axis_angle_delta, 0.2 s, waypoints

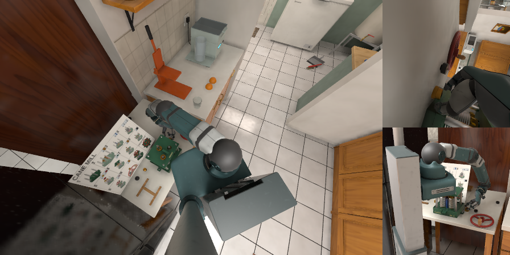R 382 183 27, -82 23 -52, -28 -96 2, 22, tips 15 21 124, 15 73 125, 7 44 74. Base. Camera -2 151 929, 41 -15 -90, -35 -94 0

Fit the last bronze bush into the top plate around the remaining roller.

position: 0.0 -0.1 -0.6; rotation: 0.36 -0.83 -0.42 0.1; gripper: 2.2; thumb: 0.0 0.0 0.0; index: 0.0 0.0 0.0; middle: 0.0 0.0 0.0
base: 0.0 0.0 0.0
